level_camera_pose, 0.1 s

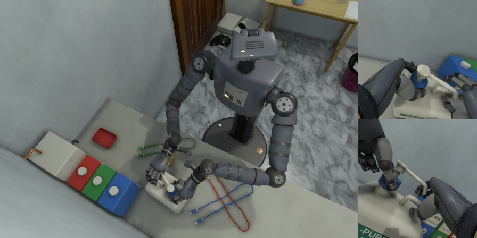R -242 1179 313, -34 73 -59, -36 -68 -63, 43, tips 15 16 124, 21 75 126, 5 74 126, -13 74 122, -29 75 110. L -166 1173 259, -76 64 13, 17 1 99, 46, tips 16 -15 124, 24 -76 125, 6 -77 125, -10 -43 56, -22 -42 51. Base. Camera 2147, -10 87 48, 99 11 0
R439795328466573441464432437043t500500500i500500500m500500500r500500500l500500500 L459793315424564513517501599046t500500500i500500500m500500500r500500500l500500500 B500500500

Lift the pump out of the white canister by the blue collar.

R439795328466573441464432437070t500487500i500514500m499515500r501516500l501515498 L459793315424564513517501599031t501474494i499511498m499513496r499500500
